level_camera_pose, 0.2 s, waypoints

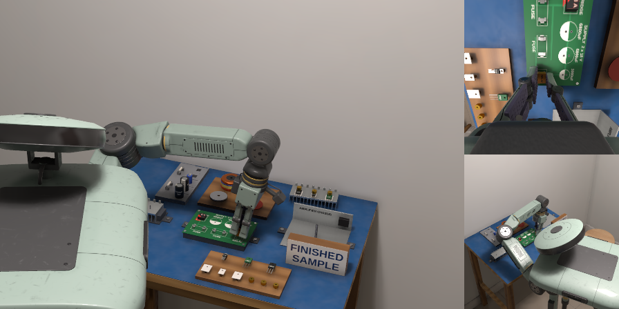R 67 1105 1626, -17 98 6, 32 0 95, 14. Base. Camera 1157, 2 48 88, 100 -4 0
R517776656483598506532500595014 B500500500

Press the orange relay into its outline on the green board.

R517777656483598506531500595000
